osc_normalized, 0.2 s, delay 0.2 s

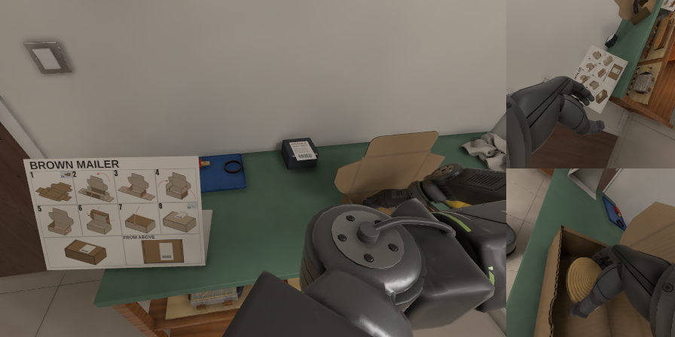R -1 -623 54, 0 0 -100, 98 18 0, 81, tips 13 -10 102, 17 90 103, 3 91 104, -11 88 103, -24 85 88. L 434 241 291, 25 -23 -94, -15 95 -27, 40, tips 12 -13 104, 17 -66 105, 3 -66 106, -11 -66 102, -23 -68 92. Base. Head -57 41. Camera 96 -72 614, 41 -63 -66, -84 -54 0

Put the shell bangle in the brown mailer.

[0.220, 0.234, 0.081, -0.001, -0.007, -0.003, -1.00, 0.000, -0.026, -0.007, 0.000, 0.013, 0.000, 0.000, 0.015, -0.001, -0.001, 0.040, -0.013, 0.000, 0.034, -0.021, -0.002, 0.002, 0.001, 0.000, 0.000, 0.000, 0.01, 0.000, 0.000, 0.000, 0.000, 0.000, 0.000, 0.000, 0.000, 0.000, 0.000, 0.000, 0.000, 0.000, 0.000, 0.000, 0.000, 0.000, 0.000, 0.000, 0.000]
